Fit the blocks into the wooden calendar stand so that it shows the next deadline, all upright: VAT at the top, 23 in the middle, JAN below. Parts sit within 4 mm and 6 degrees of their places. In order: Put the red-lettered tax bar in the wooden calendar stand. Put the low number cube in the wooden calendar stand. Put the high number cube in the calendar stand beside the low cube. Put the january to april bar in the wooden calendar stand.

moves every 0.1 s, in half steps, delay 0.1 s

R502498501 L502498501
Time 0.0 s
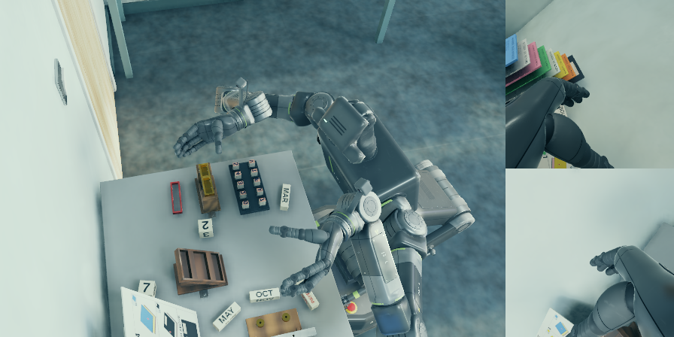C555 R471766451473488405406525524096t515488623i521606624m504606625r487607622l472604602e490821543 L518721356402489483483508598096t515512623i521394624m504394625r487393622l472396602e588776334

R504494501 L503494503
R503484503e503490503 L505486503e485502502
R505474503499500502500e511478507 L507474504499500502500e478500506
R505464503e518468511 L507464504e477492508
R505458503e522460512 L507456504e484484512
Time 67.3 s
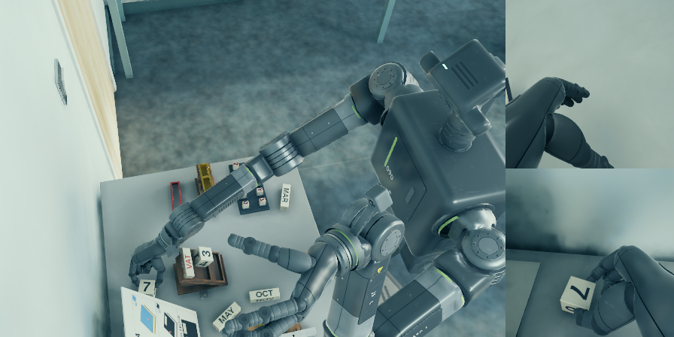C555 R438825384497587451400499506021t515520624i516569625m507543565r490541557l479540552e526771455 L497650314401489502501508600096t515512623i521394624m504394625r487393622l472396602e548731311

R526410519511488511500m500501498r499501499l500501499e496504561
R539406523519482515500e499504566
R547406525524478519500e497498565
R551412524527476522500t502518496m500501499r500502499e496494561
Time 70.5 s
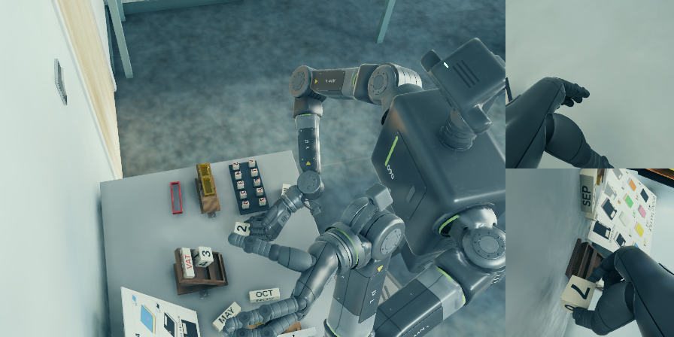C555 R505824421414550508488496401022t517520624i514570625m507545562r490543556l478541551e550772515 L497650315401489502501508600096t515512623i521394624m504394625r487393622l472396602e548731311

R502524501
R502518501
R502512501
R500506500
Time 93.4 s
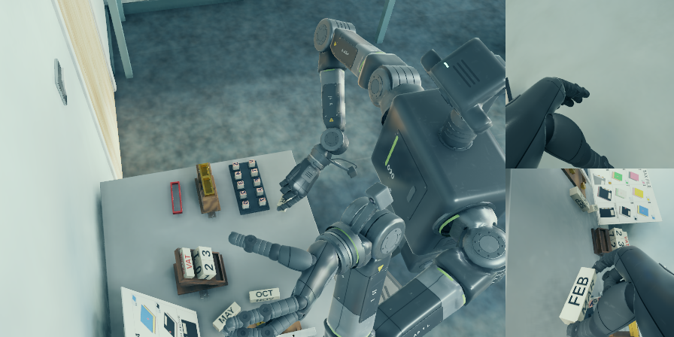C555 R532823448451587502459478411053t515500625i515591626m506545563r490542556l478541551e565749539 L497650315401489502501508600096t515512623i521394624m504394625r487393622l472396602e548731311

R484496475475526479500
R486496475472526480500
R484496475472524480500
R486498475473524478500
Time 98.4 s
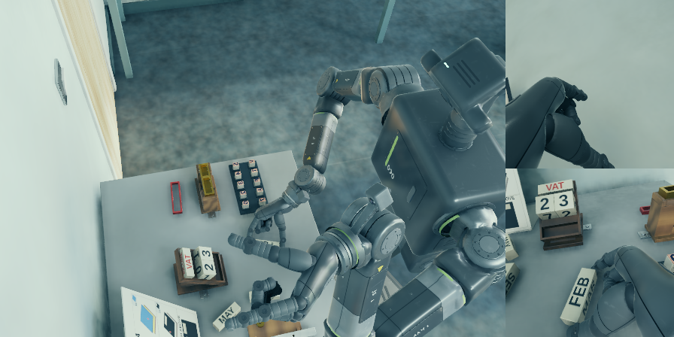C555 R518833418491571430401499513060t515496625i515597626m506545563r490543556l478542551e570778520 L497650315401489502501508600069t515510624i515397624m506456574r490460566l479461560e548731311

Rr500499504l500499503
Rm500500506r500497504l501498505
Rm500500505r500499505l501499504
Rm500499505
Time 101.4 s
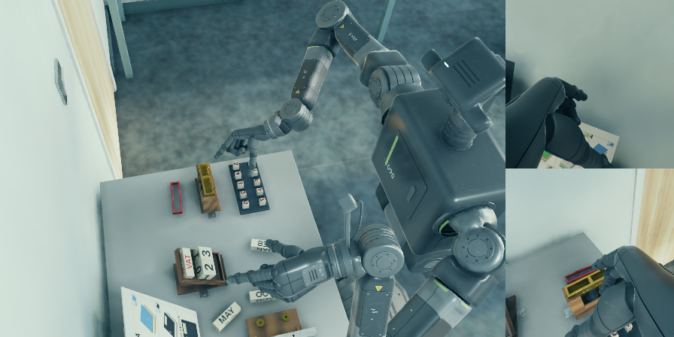C555 R494792460463571440415500552067t515491624i515602625m506543574r490540566l478539559e566736543 L505715351431559542566526571069t515510624i515397624m506456574r490460566l479461560e564763309

R497494503 L510602555489530478500e543548501
L510602555491532481500
L508604554492532483500
L508602554496532484500
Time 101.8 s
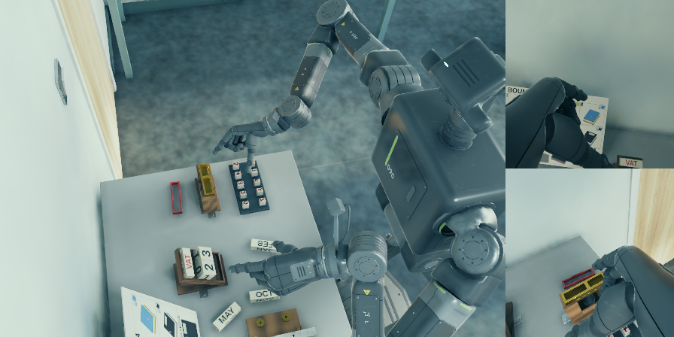C555 R493791461462571441416499554067t515491624i515602625m506543574r490540566l478539559e566735543 L508736363450571550582520553069t515510624i515397624m506456574r490460566l479461560e573773310

L509602552498530485500
L510604555499530487500
L509604552501530488500
L510604555501530490500
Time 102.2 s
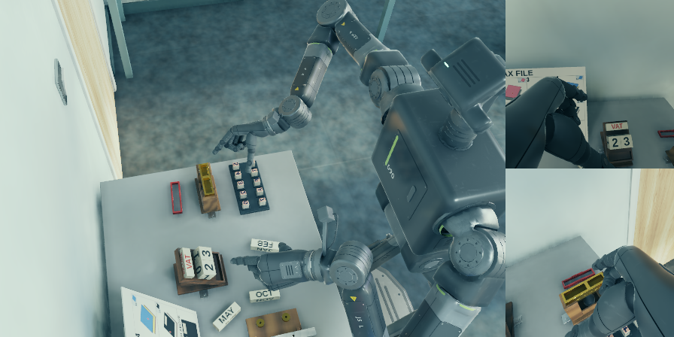C555 R493791461462571441416499554067t515491624i515602625m506543574r490540566l478539559e566735543 L510757374468576557593513535069t515510624i515397624m506456574r490460566l479461560e584782312

L508604554501530490500
L510602555503528490500
L508604554505528491500
R501498498 L510604555506526493500
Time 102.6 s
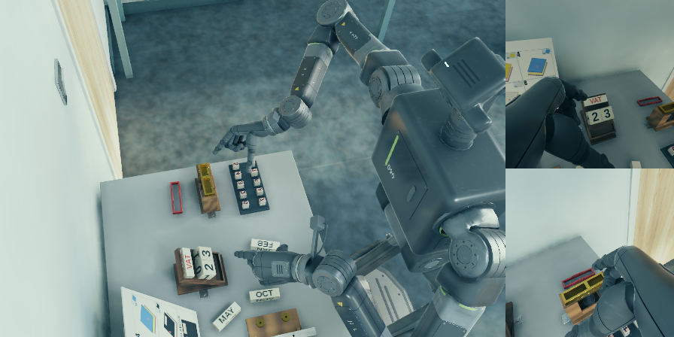C555 R493791461462571441416499554067t515491624i515602625m506543574r490540566l478539559e566735543 L512777385486577562599506516069t515510624i515397624m506456574r490460566l479461560e593787315

L508606554506526493500
L510606555507524496500
L509604552509524496500
L510596548511520497500
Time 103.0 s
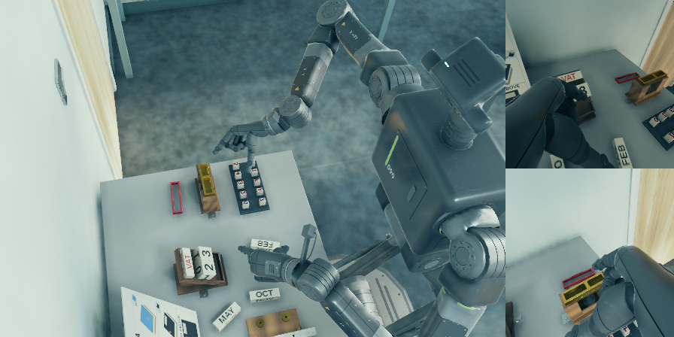C555 R493791461462571441416499554067t515491624i515602625m506543574r490540566l478539559e566735543 L515798397500575567600501499069t515510624i515397624m506456574r490460566l479461560e598791319

L507584543509516498500
L507568535506512500500
L505552528
L501538519502502499500
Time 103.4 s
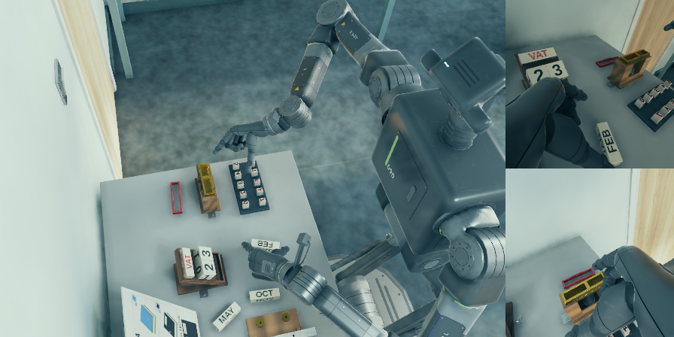C555 R493791461462571441416499554067t515491624i515602625m506543574r490540566l478539559e566735543 L516813405508571570599501488069t515510624i515397624m506456574r490460566l479461560e600793322

L503528513
L500514506500500500500
hold
hold
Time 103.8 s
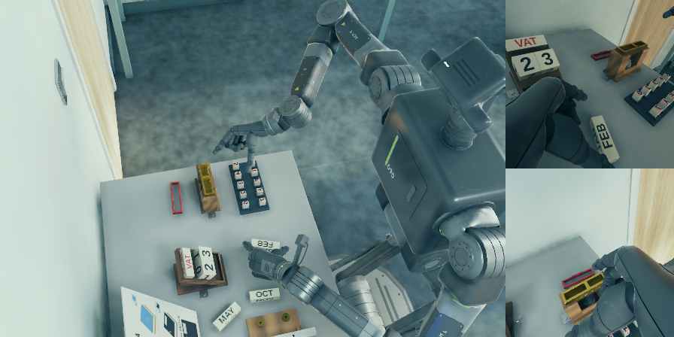C555 R493791461462571441416499554067t515491624i515602625m506543574r490540566l478539559e566735543 L517818408509571570599500487069t515510624i515397624m506456574r490460566l479461560e600794324

hold
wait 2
L499498496
hold
R499500496
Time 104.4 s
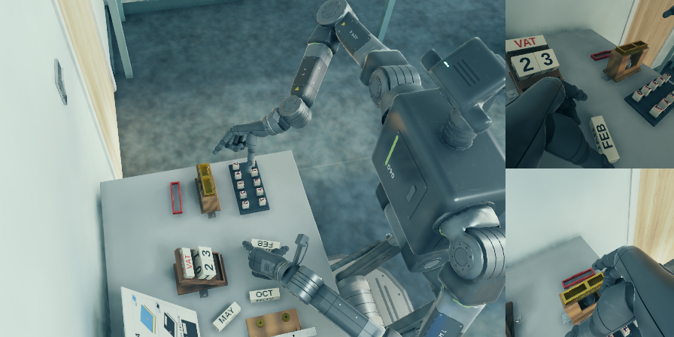C555 R493791461462571441416499554067t515491624i515602625m506543574r490540566l478539559e566735543 L517818408509571570599500487069t515510624i515397624m506456574r490460566l479461560e600794324

hold
hold
R501498498
L502504501
L504520509
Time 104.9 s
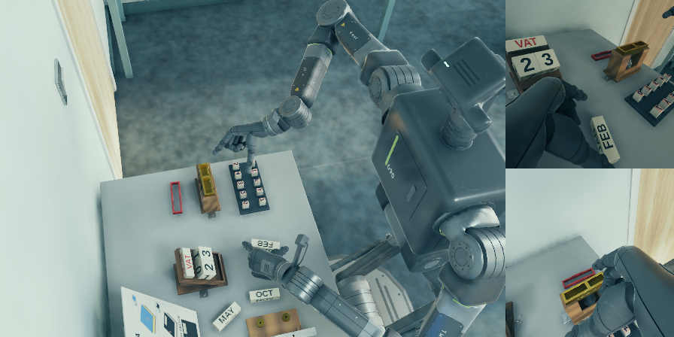C555 R493791461462571441416499554067t515491624i515602625m506543574r490540566l478539559e566736543 L517818408509571570599500487069t515510624i515397624m506456574r490460566l479461560e600794324

L505538520
L504548524501502498500
L502546523
L502536517
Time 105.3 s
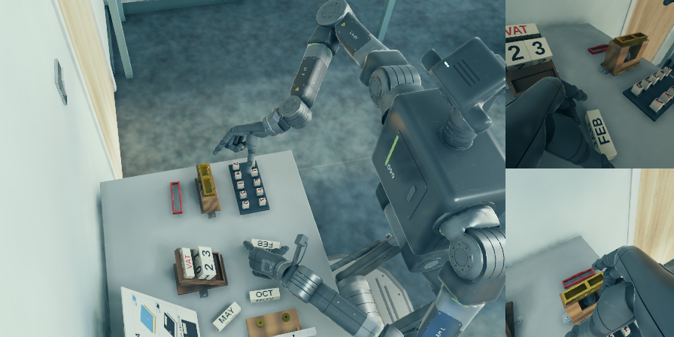C555 R493791461462571441416499554067t515491624i515602625m506543574r490540566l478539559e566736543 L517827412510570570599499486069t515510624i515397624m506456574r490460566l479461560e600795328

L503528513
L502520509
L502516507
L501508502
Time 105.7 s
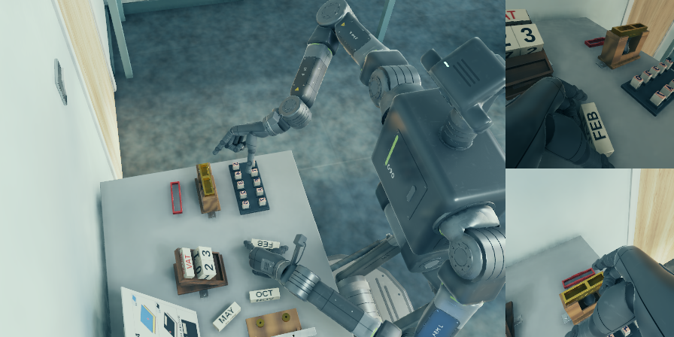C555 R493791461462571441416499554067t515491624i515602625m506543574r490540566l478539559e566736543 L518831415510571570599500486069t515510624i515397624m506456574r490460566l479461560e600796330

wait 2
Lt500497501i500501501
Lt500492501i500506501
Lt500487501i500511501
Lt500489500i500513501
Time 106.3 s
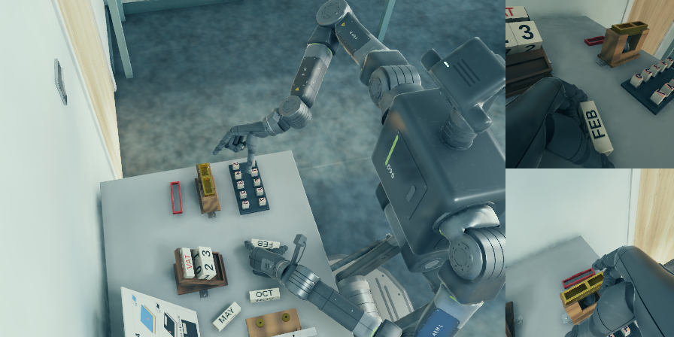C555 R493791461462571441416499554067t515491624i515602625m506543574r490540566l478539559e566736543 L518832415510571570599500487061t515505625i515401625m506456574r490460566l479461560e601796330

Li500507500
Lt500499501i500502501r500500499l500500499
Lt500493501i500506501m500500497r500500497l501500497
Lt500490501i500510501
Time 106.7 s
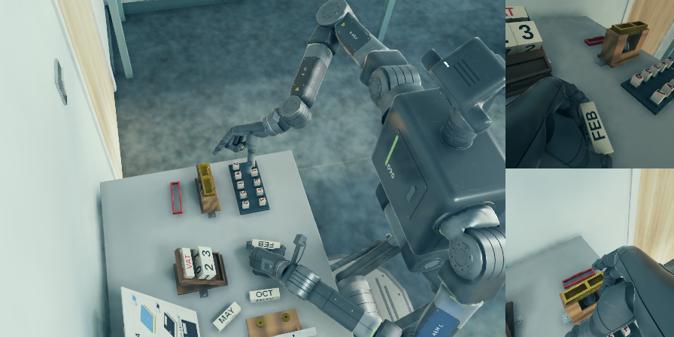C555 R493791461462571441416499554067t515491624i515602625m506543574r490540566l478539559e566736543 L518832415510571570599500487054t515500625i515407626m506456574r490460566l478461559e601796330

Lm500500497r500500497l501499497
Lt501489501i501511501m500500497r500500497l501499497
Lm500500497r500500497
Lm500500497r500500497l500500498
Lm500500497r500500497l500500498
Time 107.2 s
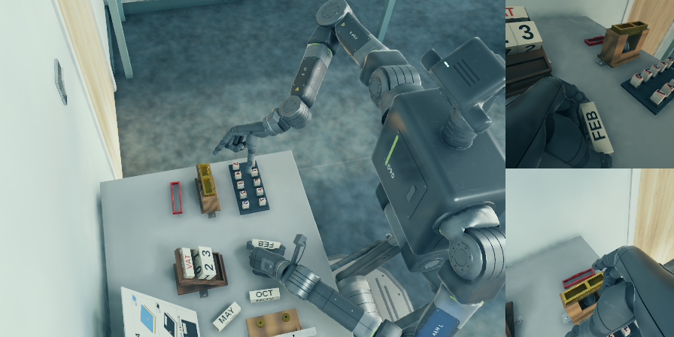C555 R493791461462571441416499554067t515491624i515602625m506543574r490540566l478539559e566736543 L518832415510571570599500487052t515499625i515408626m506456569r490460561l479460555e601796330

hold
L499492498t501486500i500515500m501500497r500499498l500499498
L500474494t501484500i500517500m501500497r500499498e496496491
L499456489497502503500e493494486
L501450490489506509500t501483500m500499498r499499499l500499499e488492484
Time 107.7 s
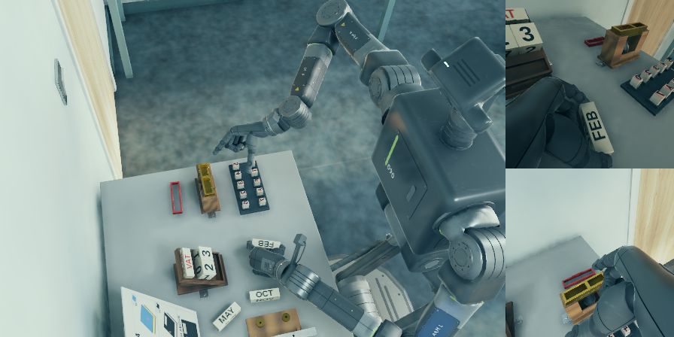C555 R493791461462571441416499554067t515491624i515602625m506543574r490540566l478539559e566736543 L518829414510571570599500487052t515499625i515408626m507456564r490459557l479459552e600796329

L499458496479512515500r499499499
L502472501474516520500
L503486505471520523500
L503496505471520523500t500483501r500498499
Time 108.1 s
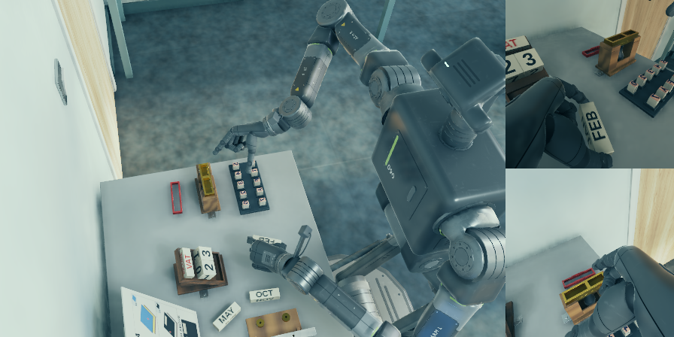C555 R493791461462571441416499554067t515491624i515602625m506543574r490540566l478539559e566736543 L518822413507579561598506480052t516499625i515408626m507455563r490458557l478459551e597795327

L503498505469520523500
L503496505469518523500
L505496505471518523500
L505498505471520523500
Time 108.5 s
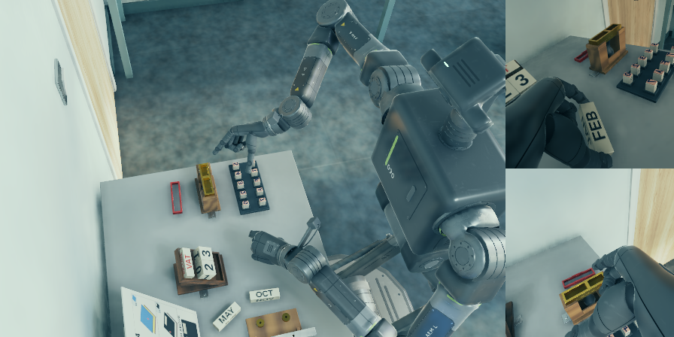C555 R493791461462571441416499554067t515491624i515602625m506543574r490540566l478539559e566736543 L518822414500592540592516463052t515499625i515408626m507455563r490457556l478458551e593794327

L505498505471520523500
L504496507469520523500
L507498506469518523500
L505498505468518525500
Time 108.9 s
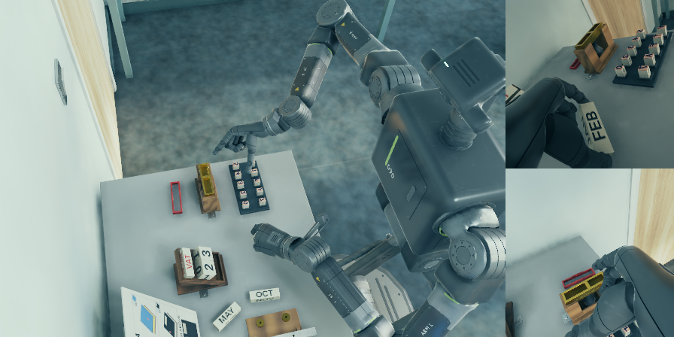C555 R493791461462571441416499554067t515491624i515602625m506543574r490540566l478539559e566736543 L519822415489597522583521448052t515499625i515408626m507455563r490457556l478458551e590793328

L505500503471520523500
L505500505471520523500
L505500505471520523500
L507500506471518523500
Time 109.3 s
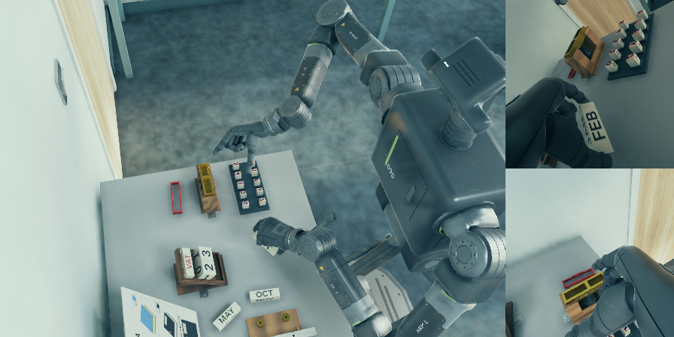C555 R493791461462571441416499554067t515491624i515602625m506543574r490540566l478539559e566736543 L519822415475597504571521433052t515499625i515408626m507455563r490457556l478458551e587792329

L505500503469518523500
L505500503469518523500
L505500503469520523500
L505500503471520523500
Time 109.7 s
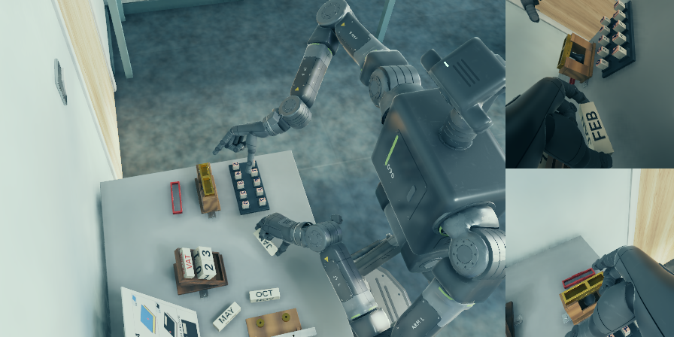C555 R493791461462571441416499554067t515491624i515602625m506543574r490540566l478539559e566736543 L519822416460591489559516421052t515499625i515408626m507455563r490457556l478458551e584792331

L505502503471520523500
L505502503471518523500
L505506503471518521500t499483500
L505514503474516520500
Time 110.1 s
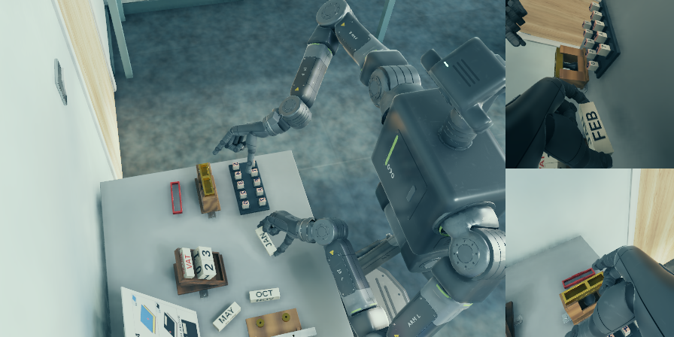C555 R493791461462571441416499554067t515491624i515602625m506543574r490540566l478539559e566736543 L520823416444580478547508412052t515499625i515408626m507455563r490457556l478458551e583791331

L504526501479514517500e493498502
L502536499487508509500
L501538496495504505500
L501534498
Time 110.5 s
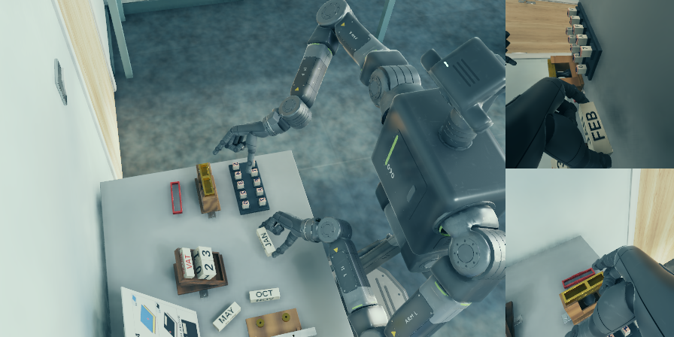C555 R493791461462571441416499554067t515491624i515602625m506543574r490540566l478539559e566736543 L520828417435571473539500408052t514499625i515408626m507455563r490457556l478458551e582791332

L501526498
L500518500
L501512498
hold
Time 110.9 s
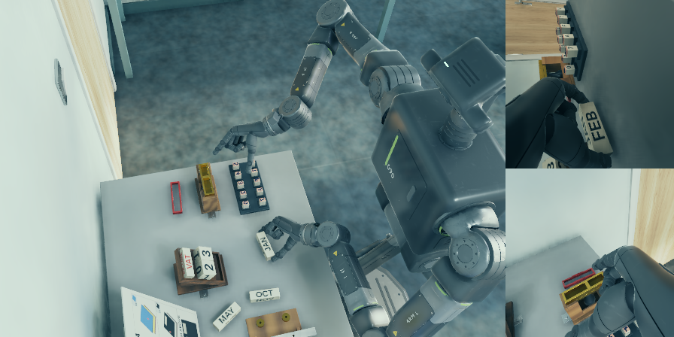C555 R493791461462571441416499554067t515491624i515602625m506543574r490540566l478539559e566736543 L520833417435571473539500408052t514499625i515408626m507455563r490457556l478458551e584792333

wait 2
Lt501489501i501511501
Lt500498500i500502500
Lt500501500i500499500
Lt500501500i500499500
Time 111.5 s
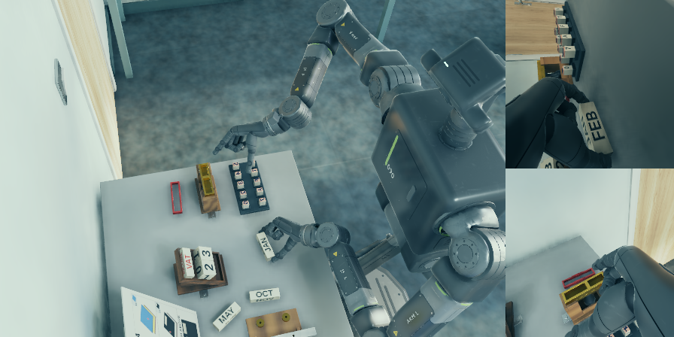C555 R493791461462571441416499554067t515491624i515602625m506543574r490540566l478539559e566736543 L520833417435571473539501408054t514500625i515407626m507455563r490457556l478458551e584792332

Lt500502500i500498500
Lt500502500i500498500
Lt500507500i500493500m500501503r500501502l500501502
Lt500507499i500493499m500501507r500500504l500501504
